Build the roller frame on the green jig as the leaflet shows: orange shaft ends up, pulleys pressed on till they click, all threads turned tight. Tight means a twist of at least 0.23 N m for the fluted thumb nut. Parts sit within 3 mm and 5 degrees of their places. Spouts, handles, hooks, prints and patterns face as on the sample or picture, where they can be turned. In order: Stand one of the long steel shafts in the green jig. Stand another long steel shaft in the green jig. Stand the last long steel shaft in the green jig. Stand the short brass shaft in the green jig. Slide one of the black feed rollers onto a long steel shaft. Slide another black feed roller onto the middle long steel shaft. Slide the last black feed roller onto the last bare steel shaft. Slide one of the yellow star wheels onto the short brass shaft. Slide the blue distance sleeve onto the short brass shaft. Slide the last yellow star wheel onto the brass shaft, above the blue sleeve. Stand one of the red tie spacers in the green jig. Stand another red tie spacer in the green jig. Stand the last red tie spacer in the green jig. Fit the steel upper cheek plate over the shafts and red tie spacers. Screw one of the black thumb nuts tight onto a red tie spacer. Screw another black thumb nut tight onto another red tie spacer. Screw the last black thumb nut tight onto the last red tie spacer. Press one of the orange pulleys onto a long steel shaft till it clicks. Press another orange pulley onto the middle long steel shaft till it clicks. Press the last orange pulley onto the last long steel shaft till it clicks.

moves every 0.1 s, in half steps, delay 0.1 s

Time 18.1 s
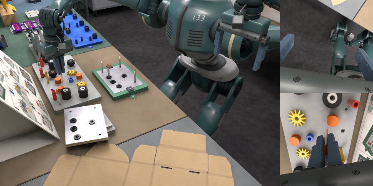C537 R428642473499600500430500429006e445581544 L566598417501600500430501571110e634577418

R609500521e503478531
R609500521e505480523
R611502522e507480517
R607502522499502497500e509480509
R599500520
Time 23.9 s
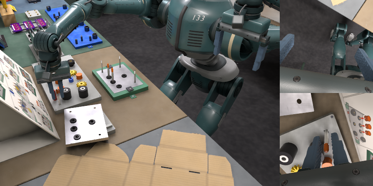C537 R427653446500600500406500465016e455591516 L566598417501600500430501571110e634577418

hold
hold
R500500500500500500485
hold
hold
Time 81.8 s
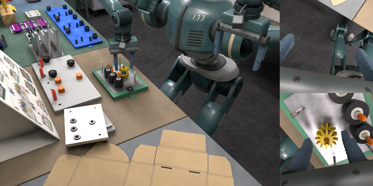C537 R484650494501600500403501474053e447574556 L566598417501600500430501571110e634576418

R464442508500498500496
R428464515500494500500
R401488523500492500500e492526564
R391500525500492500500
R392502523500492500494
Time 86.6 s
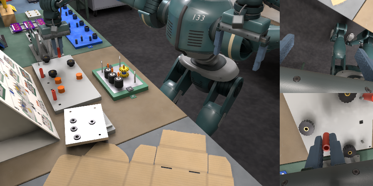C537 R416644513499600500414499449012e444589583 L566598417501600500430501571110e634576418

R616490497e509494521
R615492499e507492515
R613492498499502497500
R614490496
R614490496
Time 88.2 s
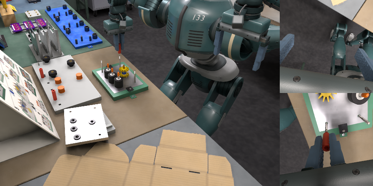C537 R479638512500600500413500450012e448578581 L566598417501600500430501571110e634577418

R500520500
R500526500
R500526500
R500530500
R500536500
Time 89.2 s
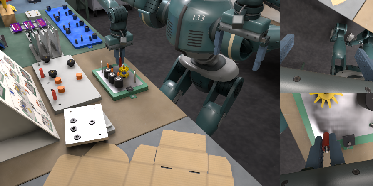C537 R479655512501600500413500450012e444584577 L566598417501600500430501571110e634577418

hold
hold
R500502500500500500513
hold
hold
hold
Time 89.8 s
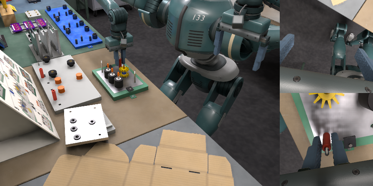C537 R479656512500600500413500450023e444583577 L566598417501600500430501571110e634577418

R500492500
R500482500
R498462499
R498438499
R494434499
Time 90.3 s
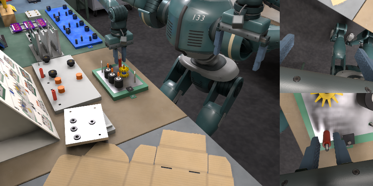C537 R479652512500600500413500450025e445582578 L566598417501600500430501571110e634577418

R486452497500496500500
R473474492500490500500
R462490491500482500500
R448498487500472500500e499508506
R432504483500466500500
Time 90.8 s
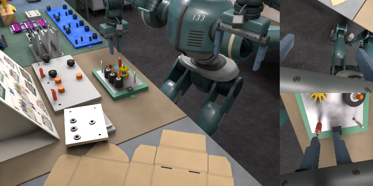C537 R474641511500600500417500444025e446581581 L566598417501600500430501571110e634577418

R420504479500462500500
R414506478502462501500
R419506481502466501500
R432506483499472502500
R444504485499474502500
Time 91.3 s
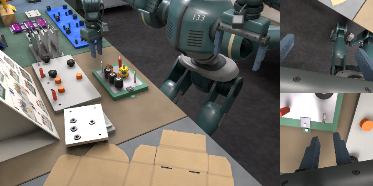C537 R453642506501600500439501421025e445585580 L566598417501600500430501571110e634576418

R450504487499472502500e497500489
R444504485500468500500e497498485
R432506483500464500500
R422506480500462500500
R417506480499462502500
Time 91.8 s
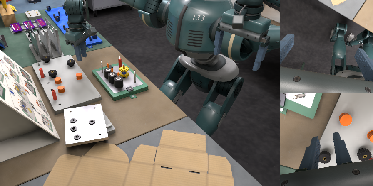C537 R438644502501600500463500407025e444586577 L566598417501600500430501571110e634577418

R417508480499462502503
R417508480500460500500
R416506479500460500500
R416506479499460502500
R422506480499462502500
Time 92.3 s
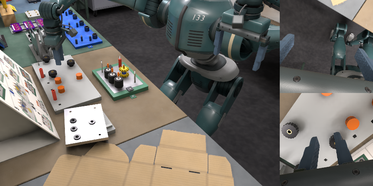C537 R416645496501600500497500400028e441588567 L566598417501600500430501571110e634577418

R430506482500466500500
R444504485502472501500
R462504491501480503500
R479502493499490502500
hold
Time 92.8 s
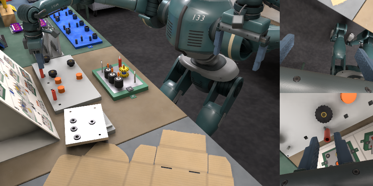C537 R399647492500600500525500403028e440591555 L566598417501600500430501571110e634577418

hold
hold
R499506502
R499516502e500498500
R500532500500498500500
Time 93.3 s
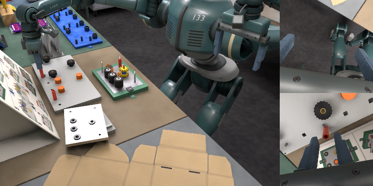C537 R398647491500600500526500403028e440592554 L566598417501600500430501571110e634577418

R501540498
R500536500
R499524502500500500494
R499514502
R500508500
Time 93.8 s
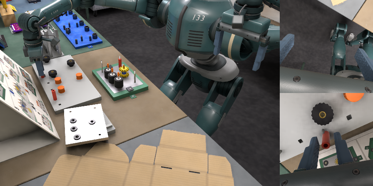C537 R398655491500600500527500404025e440594554 L566598417501600500430501571110e634577418

hold
hold
R500500500500500500478
hold
hold
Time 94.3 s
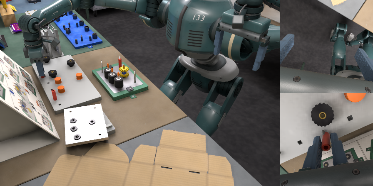C537 R398656491500600500527500404013e440595554 L566598417501600500430501571110e634577418

hold
R500498500
R500488500
R502476501
R515460501
R529452505
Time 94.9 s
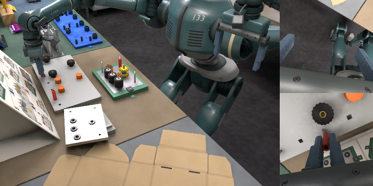C537 R398654491500600500527500404012e440594554 L566598417501600500430501571110e634577418

R548462508500504500500
R565478510500510500500
R584484514500514500500
R597484514501514498500
R605482516501514498500e508482543
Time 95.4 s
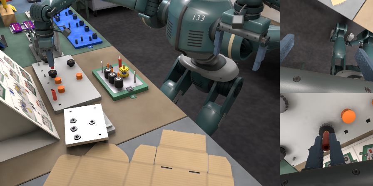C537 R412646494499600499521500402012e441589564 L566598417501600500430501571110e634577418

R607482517501514498500e510480540
R607482517501514498500
R603484515501514498500
R591486513499514497500
R578488511499514497500
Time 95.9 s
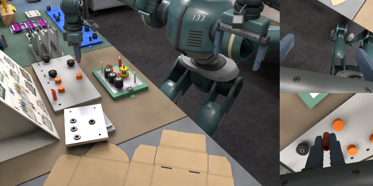C537 R440641498500600500509500400012e443585574 L566598417501600500430501571110e634577418

R572488510501510498500
R569488511500506500500
R553492508e506486501
R534494505500502500500
R517498502501502498500
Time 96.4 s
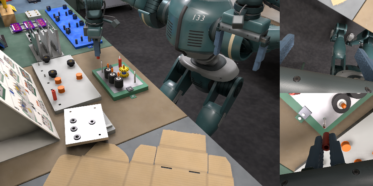C537 R458638501500600499501499400012e444582576 L566598417501600500430501571110e634577418

hold
hold
hold
R498510499
R498520499
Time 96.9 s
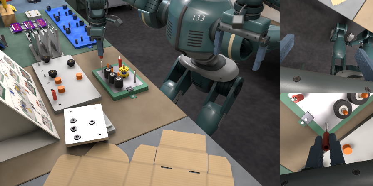C537 R460638502500600500500500400012e445582575 L566598417501600500430501571110e634577418

R500526500
R500526500
R500530500
R500534500
R500546500
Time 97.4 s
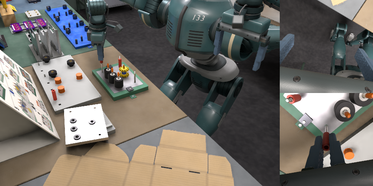C537 R460644502500600500500500400012e444584575 L566598417501600500430501571110e634577418

R500554500
R500546500e496510495
R500530500
R500514500
hold
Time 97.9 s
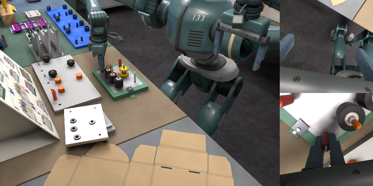C537 R460655502501600500500500400012e442587574 L566598417501600500430501571110e634577418

hold
R500502500500500500513
hold
hold
hold
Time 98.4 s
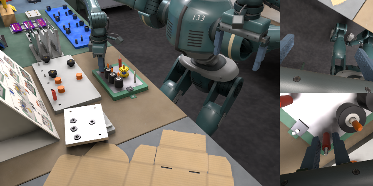C537 R460656502501600500500500400025e442588574 L566598417501600500430501571110e634577418

R500498500
R500488500
R500472500
R499448497
R497434496
R491442488
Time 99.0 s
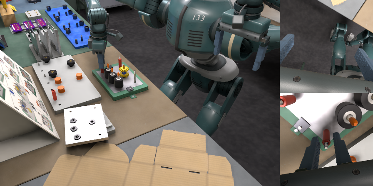C537 R460650501500600500500500400025e443586574 L566598417501600500430501571110e634577418

R485462481500502500500
R485482481500510500500
R486496483500518500500
R480504478500522500500e500490479
R471506466500526500500
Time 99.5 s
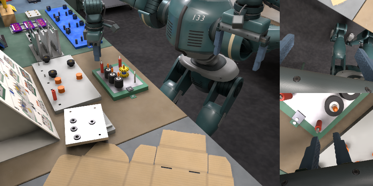C537 R457641497500600500493500400025e444583572 L566598417501600500430501571110e634577418

R461506451500532500500
R454508443500536500500
R448508440500538500500
R448508440499538502500
R449508438499538502500e505498437
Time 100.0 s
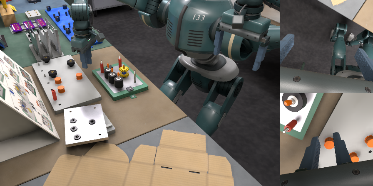C537 R447643485501600500465500407025e443582560 L566598417501600500430501571110e634576418

R449508438499540502500e509496434
R449508438499540502500
R448508437499540502503
R449508438500538500500
R451506439500538500500
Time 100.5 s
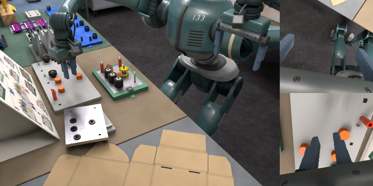C537 R433645468500600500434500425026e445583542 L566598417501600500430501571110e634576418

R454506443499534502500
R461506451499530502500
R471506466499522502500
R482504479499514502500
R491500491
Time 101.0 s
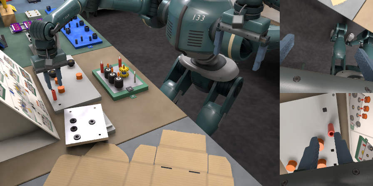C537 R422647455500600500415500447028e450589525 L566598417501600500430501571110e634576418

R497500496500502500500
hold
R500500500
hold
hold
R497500501
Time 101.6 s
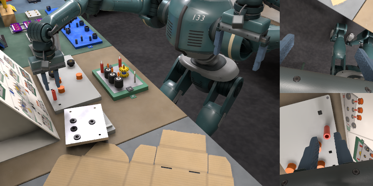C537 R421647453500600500414500450028e451589523 L566598417501600500430501571110e634577418

hold
R497500501
hold
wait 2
R500508500
R500518500
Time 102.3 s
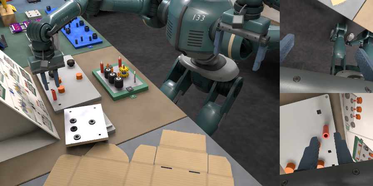C537 R421647454500600500414500450028e451590522 L566598417501600500430501571110e634577418

R500532500
R502540501500498500500
R502536501
R500524500500500500494
R500512500
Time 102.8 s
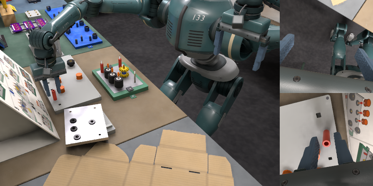C537 R421655454500600500414500449028e450593523 L566598417501600500430501571110e634577418

R500508500
hold
hold
R500500500498500499478
hold
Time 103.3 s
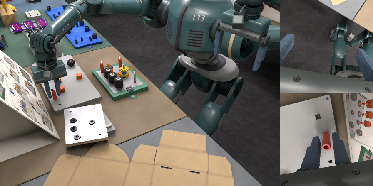C537 R421657454500600500414500449022e450594523 L566598417501600500430501571110e634577418

hold
hold
R500498500
R500490500
R503476499
R514460503
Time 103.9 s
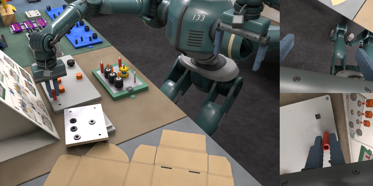C537 R421656454500600499414500449012e450593523 L566598417501600500430501571110e634577418

R531448510
R558454523e492450544
R583468532
R595476538
R596476537
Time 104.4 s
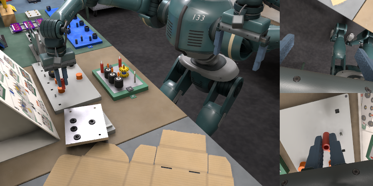C537 R432645458500600499414499449012e448583532 L566598417501600500430501571110e634576418

R596478537
R596478537
R596478537e509466525
R597478535e514464521
R599478536
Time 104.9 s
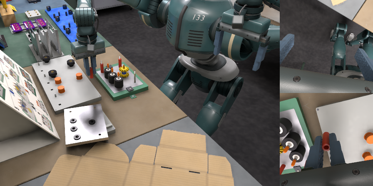C537 R458639468500600499414500449012e448575543 L566598417501600500430501571110e634577418

R596480537
R596490537
R596500537
R587508532e516476491
R574510527
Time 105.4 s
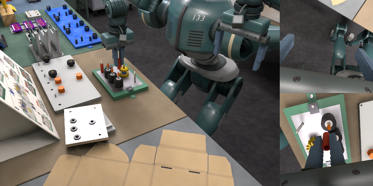C537 R483636478500600499414500450012e452568546 L566598417501600500430501571110e634577418

R551508519
R532506513
R515504506
hold
hold
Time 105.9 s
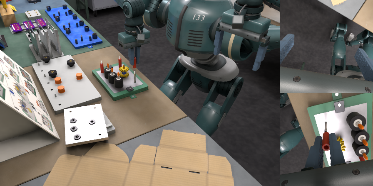C537 R496638483501600500414500450012e454564543 L566598417501600500430501571110e634576418

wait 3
R501500498
hold
R501500498
hold
hold
R500510500502502501500
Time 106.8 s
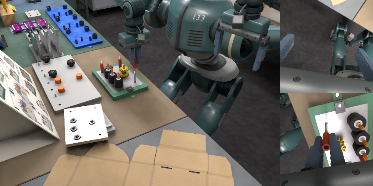C537 R496638483501600500414500450012e454564543 L566598417501600500430501571110e634576418

R500520500
R500526500
R499526502
R499530502
R500536500
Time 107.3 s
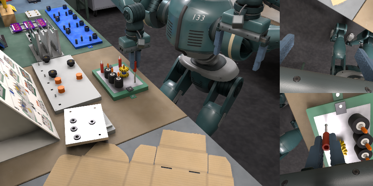C537 R496643483500600501413501450012e454566541 L566598417501600500430501571110e634576418

R501546498
R500554500
R500546500e497512485
R500530500
R500512500
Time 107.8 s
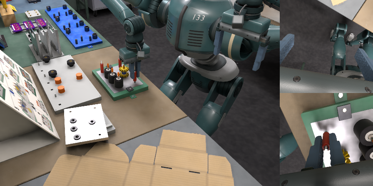C537 R496654483501600501413501450012e452570537 L566598417501600500430501571110e634576418

R500504500
hold
hold
R500502500500500500512
hold
hold
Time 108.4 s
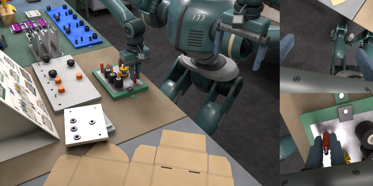C537 R496656483500600500413500450018e453570536 L566598417501600500430501571110e634576418

hold
R500494500
R500486500
R498470499
R498452499
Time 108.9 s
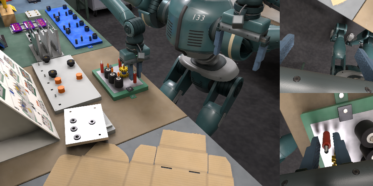C537 R496654483500600501413501450024e453570537 L566598417501600500430501571110e634576418

R500438500
R501434498
R501444498
R500462500
R500480500
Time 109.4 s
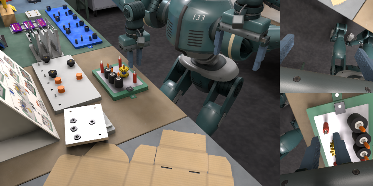C537 R496639483500600500413500450024e454565542 L566598417501600500430501571110e634576418

R500492500
hold
hold
hold
B501502500
B506506500
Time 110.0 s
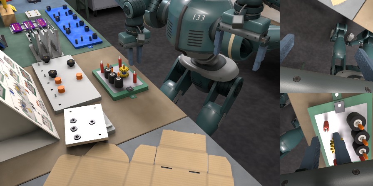C537 R496638483500600500413500450024e454565543 L566598417501600500430501571110e634576418

B510510500
B509508500
hold
hold
hold
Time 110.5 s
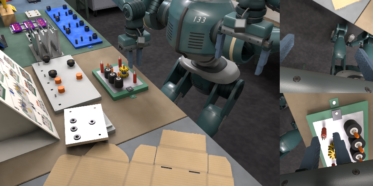C537 R496638478500600501413500450024e454565538 L566598413501600500430501571110e634576414

hold
hold
hold
R494502490
R487504477500502500503
R476508457500506500500
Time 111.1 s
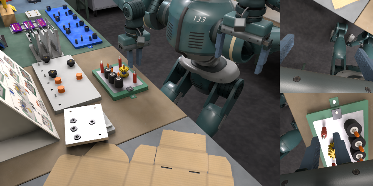C537 R495638478500600500413500450024e454565538 L566598413501600500430501571110e634576414

R463510439500508500500
R452512421500510500500
R448514412500512500504
R446516407500512500500e515524440
R444516406499512502503
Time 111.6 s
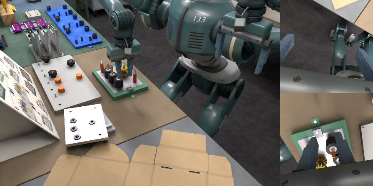C537 R485640461501600501410501457031e455570527 L566598413501600500430501571110e634576414

R443514408497512501500
R445514409497512501500
R446514407499512502500
R446514407499512502504
R451514414498510499500
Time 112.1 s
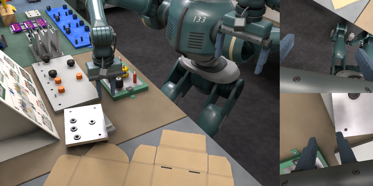C537 R471644436500600500405500467034e461579510 L566598413501600500430501571110e633576414

R458512427498508499500
R470508447499506502500
R481504467499504502500
R493500485
hold
